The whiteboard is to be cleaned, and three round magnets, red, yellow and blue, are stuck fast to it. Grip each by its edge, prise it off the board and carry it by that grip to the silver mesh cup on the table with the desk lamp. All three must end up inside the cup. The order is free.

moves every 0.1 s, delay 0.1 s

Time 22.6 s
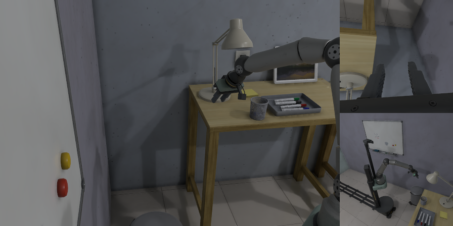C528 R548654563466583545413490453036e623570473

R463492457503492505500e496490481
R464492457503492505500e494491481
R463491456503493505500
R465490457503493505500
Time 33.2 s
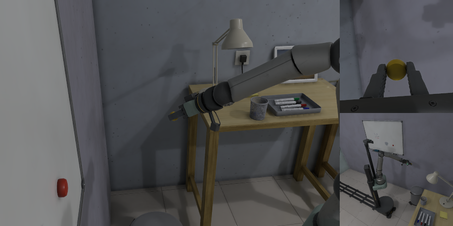C528 R504640507432559544438485423031e609560438

R518505522498505497500e510501517
R519505523498505497500e509501515
R521506526498506497500e507502514
R528508533497508495500e509503516
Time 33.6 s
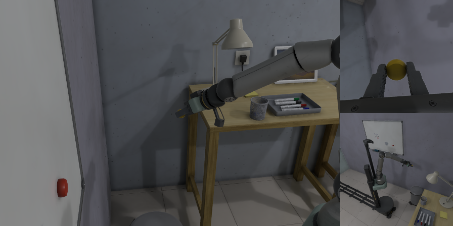C528 R512643516438563547432486428031e613560445

R535509540496509494500
R538509542496509495500
R539508542497509495500
R540507542497509494500
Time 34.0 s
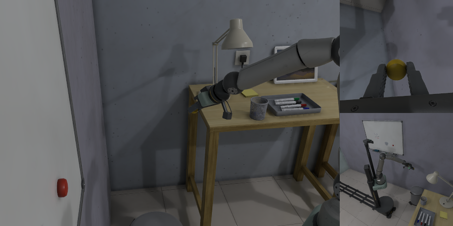C528 R525646532449570550422488438031e617562453

R540506541496509495500
R540507540496509495500
R540507539496509495500
R541506539497509496500
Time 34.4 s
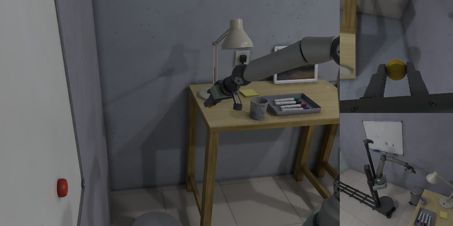C528 R543650550462576552414492450031e621564461

R542505539497509496500e512509521
R542505538496508496500e513510522
R542506538496508496500e511511522
R542507536496508497500
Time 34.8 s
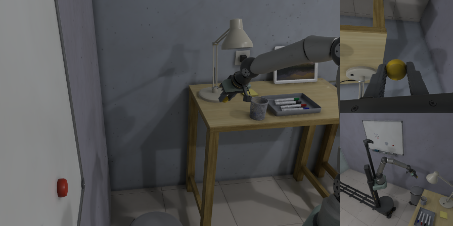C528 R563652569475582551407495463031e627569473

R543507536497507497500
R543508536497507497500
R542509536496507497500
R542510536496507498500
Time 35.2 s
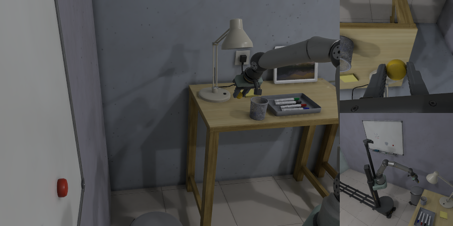C528 R582656585485586549403498474031e632576483

R543511535497507498500
R542513534497507498500
R540516535497506499500e512527527
R537519536498505499500e512532528
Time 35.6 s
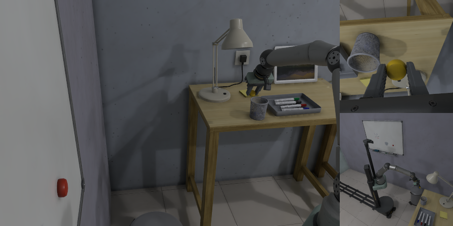C528 R600661601492589545401499484031e636586494

R534521535498505499500
R525522531498504499500
R516521527
R507517519500501500500
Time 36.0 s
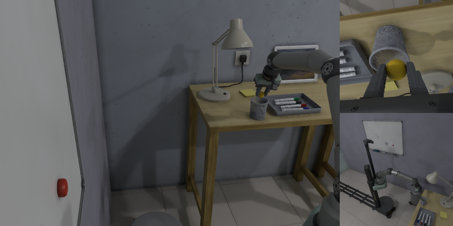C528 R613670615496591542401500490031e638601506

R503512512
R500505506
R500501502
hold
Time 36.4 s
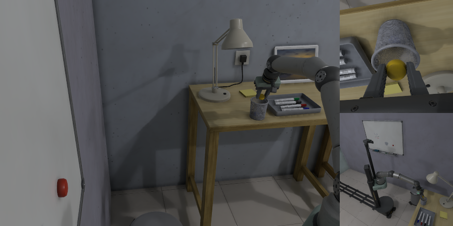C528 R614675620496591542400500491031e637606508

hold
R500505502
R500511504499500500500
R500519506498500500500
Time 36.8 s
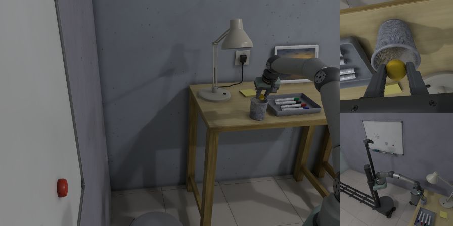C528 R614677621496591542400500491031e637608509

R500523508498501499500
R500523509498501499500
R499521509498500500500
R500518507
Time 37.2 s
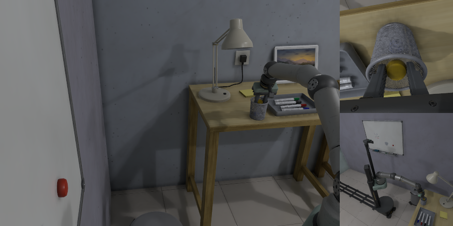C528 R614686624497592538400500491031e634618514

R500516506
R500513505500500500500
R500511504499500500500
R500508503
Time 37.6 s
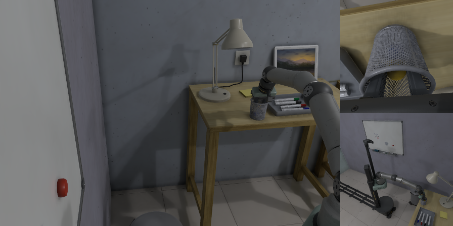C528 R614692626496592538400500491031e633623516

R499506503
R500504502
R500502501500500500510
R501499500500500500505
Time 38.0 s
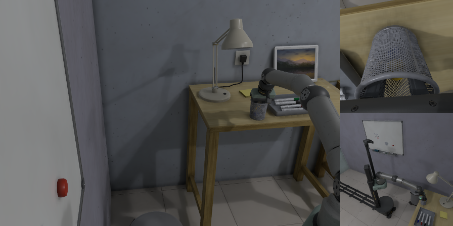C528 R614694627496593537400500491033e632628517

hold
R500500500
hold
hold
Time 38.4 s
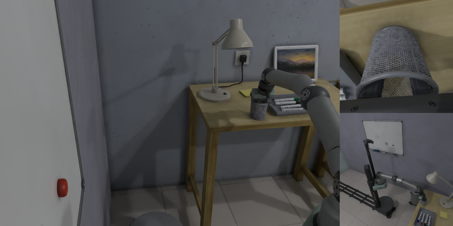C528 R614694627496593537400500491036e632627517

R500494497
R500486494
R501476491501500500500
R501470488501500500500
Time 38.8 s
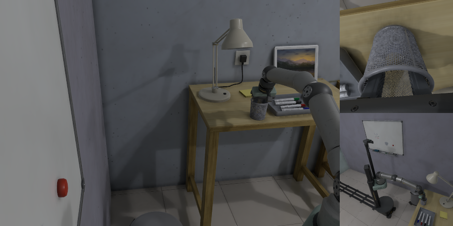C528 R614690626496593538400500491036e633624516

R501465486502500500500
R499465486504500500500e511463482
R488468483503498501500
R476472479501495501500
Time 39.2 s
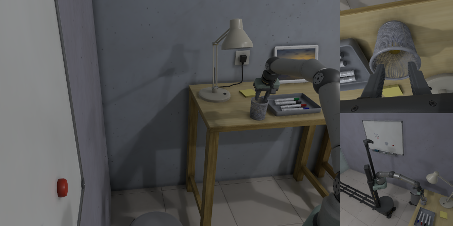C528 R613674618495591542401500490036e637605508

R464478475501494501500
R457483471501493502500
R455486468501492502500
R456488467501492502500
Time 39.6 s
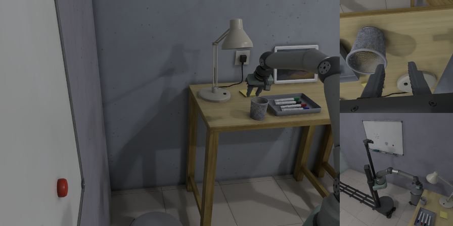C528 R598666608490590543402498481036e635595501

R456489465501493502500
R456491464501493503500e494479481
R457492463501493503500e496481482
R460493463501493503500
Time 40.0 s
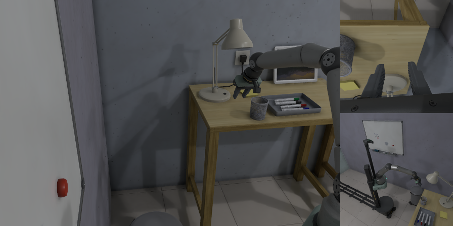C528 R577662590481588543405495469036e631582490

R458493462502493503500
R459493461502493504500
R461493460502493504500
R462493459502493504500
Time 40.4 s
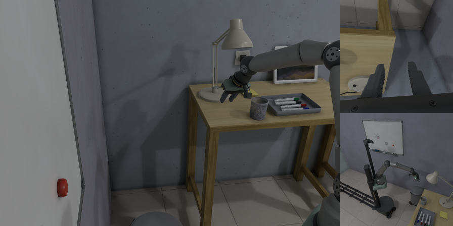C528 R559659573472585544409491459036e627575481

R461494458502493504500
R463495458503493504500
R463494457503493504500e493489480
R463493456503493505500
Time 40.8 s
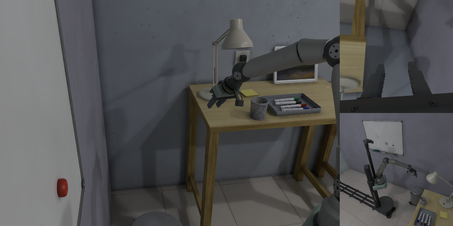C528 R542656554462582544415488449036e623569472

R465493457503493505500
R465494456503493505500
R466493455503493505500
R466492455503493505500
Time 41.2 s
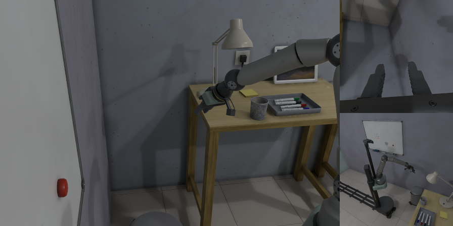C528 R527653535452576543421484440036e618564461

R466492454504492505500
R467492454504492506510
R468490454504493506500
R470489456504493506500
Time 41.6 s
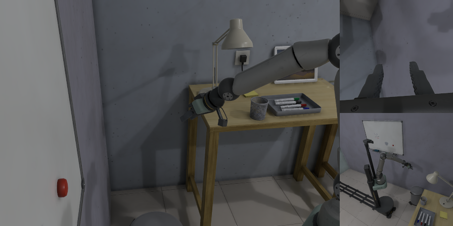C528 R515650517442570542429482432046e615562453

R476492464503494505500
R483494474502495503500
R486496479502496502500
R487495480502497503500
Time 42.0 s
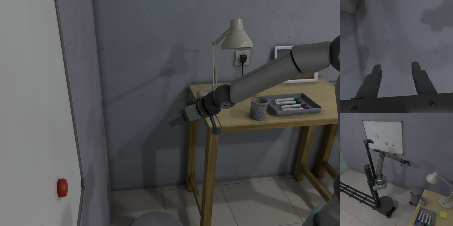C528 R505646503434564539436481425046e610560443

R486494478502497503500
R486493477502496503500
R486494477502496503500
R487494478502496503500
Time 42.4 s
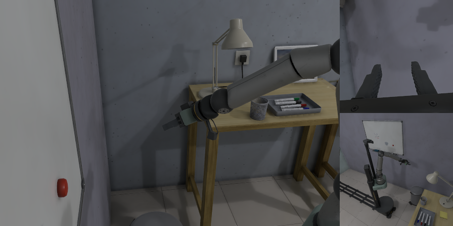C528 R498643492429559538442480421046e607560433

R485492474503496503500
R482489467503495504500
R477487458503493506500e498500482
R476485455504492507500e499501482
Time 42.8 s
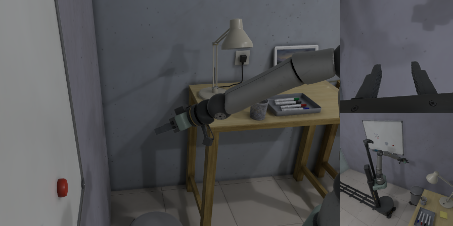C528 R492639480423554535448480417046e605560426

R476484453505492507500e499501480
R477483449505492506500
R478482448504492507500
R480482448504492507500
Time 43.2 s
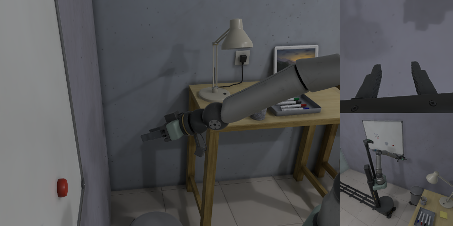C528 R481631457414542527462481409046e605560416

R482482448504492507500
R483481447504491507500
R485481447504491507500
R487481447504492507500
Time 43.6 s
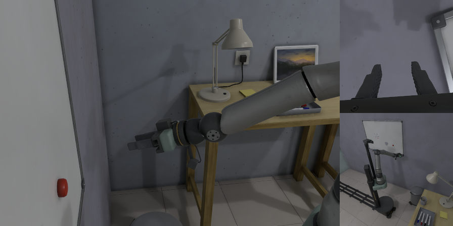C528 R473623434407532518476484404046e606561408

R488480446503492507500e503503480
R490480446503492507500
R492481446504492507500
R494480446504492507500
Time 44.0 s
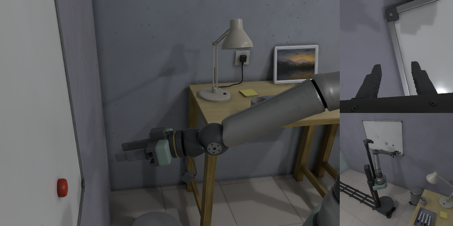C528 R469615413403522509488487402046e607562402

R495480446504492507500
R497480446504492507500e502502494
R498480445504492507500e499500502
R498480447503492507500e498500500
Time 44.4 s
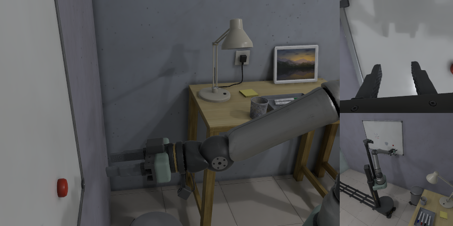C528 R467606389401512499500492400046e608564396

R499480447503492507500e496502497
R497483453503493506500e495503495
R495486461503494505500e493504493
R492492473502496504500
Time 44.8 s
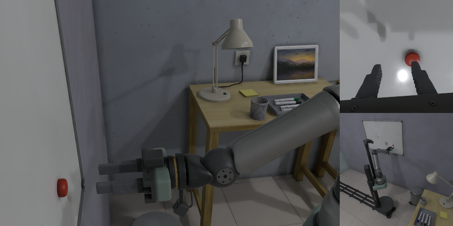C528 R466598368401503488512498401046e607564395

R491495485501498502500
R494498493501499501500
hold
hold
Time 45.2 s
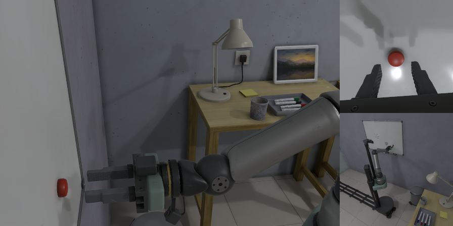C528 R463596361401500485515500401046e604566391

hold
R495500500
R490500500
R484501499
R481500498
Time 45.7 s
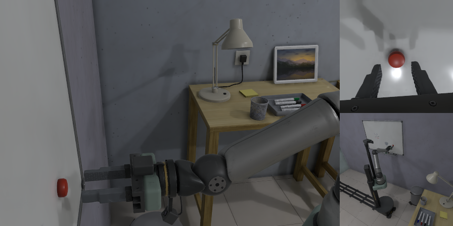C528 R461596361401500486514500401046e602567391

R482500497
R486500498
R490500498
R493500499
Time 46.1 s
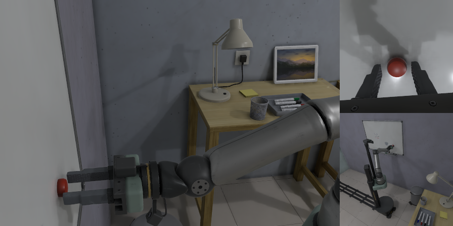C528 R454596360401500485515500401046e596571388

R496500499
hold
hold
R501500500500500500460
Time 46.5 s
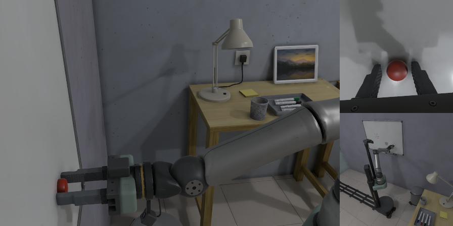C528 R452596360401500485515500401046e594572387

R501500500500500500460
R500499500500500500460
R500499500500499500490
R500500501500500500490
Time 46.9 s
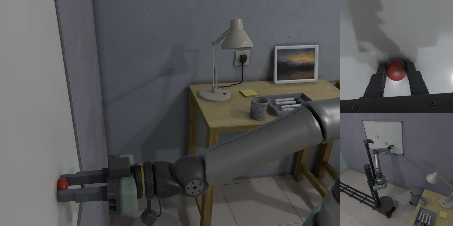C528 R452596360401500485515500401031e595572387

R500500501500500500490
hold
hold
hold
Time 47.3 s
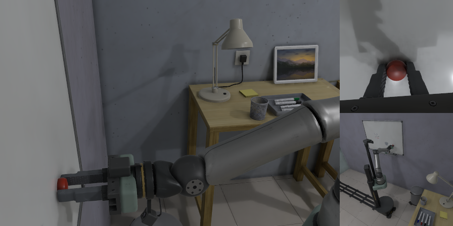C528 R452596360401500485515500401031e595571388

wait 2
R500501501500498500500
R500501501500495500500
R501500501500493500500
R503499500500492500500
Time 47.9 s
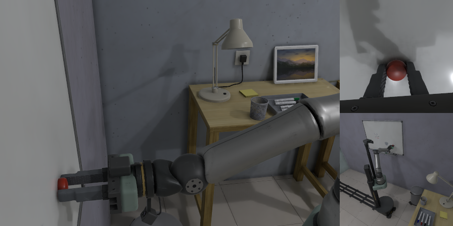C528 R452597360402500480520500402031e593570393

R506499500500492500500
R509499501500493500500
R512500502500495500500
R515499502500497500500
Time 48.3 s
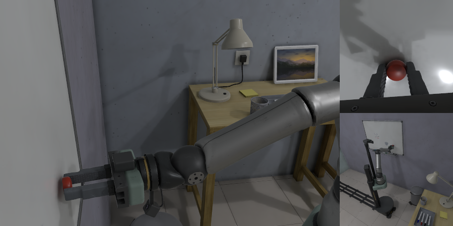C528 R455596361405500470530501405031e594567400

R513500501
R510500501
hold
hold
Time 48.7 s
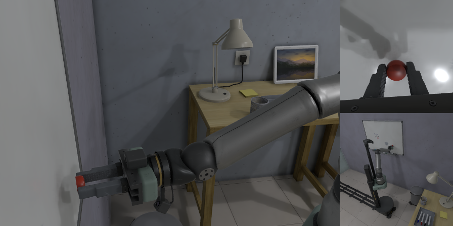C528 R460596361405500468532501405031e597565402

R500500500
hold
R501500501
R505500504
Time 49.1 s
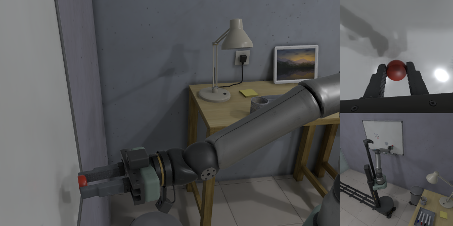C528 R460596362405500468532500405031e598565402

R510501509499500499500
R513506520499502498500
R513510531499504497500
R511515541498506495500
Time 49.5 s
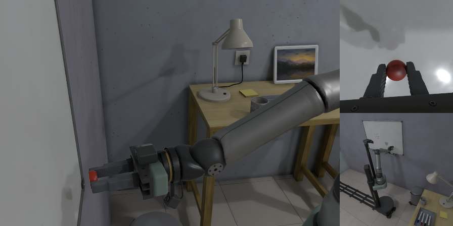C528 R465598368405501470530499405031e601563405

R508519549498508493500
R505521553498509493500
R504522554498510493500
R504522554497510492500
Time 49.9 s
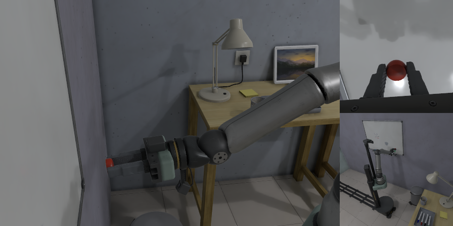C528 R468607392402511484516493401031e606560413

R504522554497510492500
R505521554498510492500
R506521554498510493500
R508521554497511493500
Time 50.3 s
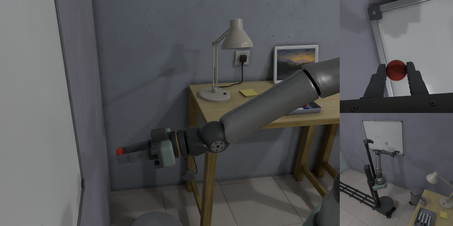C528 R470616413402521496502488401031e606560416

R509521553497511492500
R511520553497510492500e500500504
R513519554497510493500
R515519552497511493500
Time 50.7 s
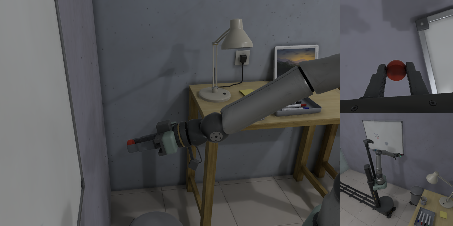C528 R475626439406533511483484403031e606560419

R517519553497511493500
R518518552497510492500
R520517552497510492500
R522517551497511493500
